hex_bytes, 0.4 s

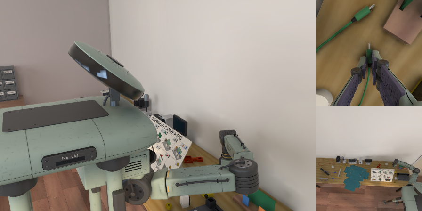R 347 776 1152, 11 99 -7, -54 0 -84, 10. Base. Camera 796, 0 31 95, 100 0 0

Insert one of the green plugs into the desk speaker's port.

8037F37CD800800800FFF800800800
